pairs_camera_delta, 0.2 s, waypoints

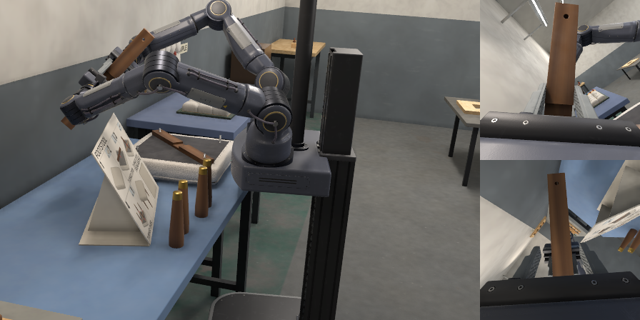R -434 -273 1873, -33 61 -72, 72 66 23, 63. L -399 -282 1790, 35 -61 71, 72 66 21, 43. Base. Camera 734, 6 -95 -32

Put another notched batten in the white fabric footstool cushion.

R: position x=-7 y=+17 z=-20 rotation rx=-0.4 ry=+0.6 rz=-0.2 | L: position x=+0 y=+0 z=+0 rotation rx=+0.1 ry=+0.0 rz=+0.0 grip=-15 | base forward=+0 left=+0 turn_left=+0.0
